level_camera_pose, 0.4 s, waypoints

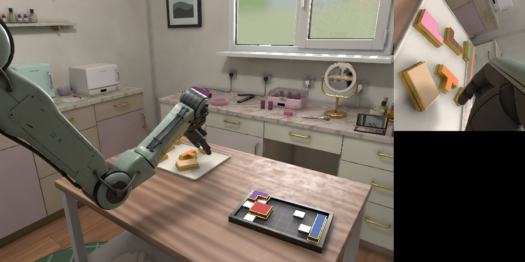R 6 429 1025, 43 87 24, -50 0 87, 37, tips 20 18 149, 19 94 150, 8 53 89, -13 48 80. Base. Camera 520, -1 33 94, 100 3 0
R502607506543587524450500587037t500500500i500500500m500500500r500500500 B500500500

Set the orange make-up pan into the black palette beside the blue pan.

R489612529533587538425500566036
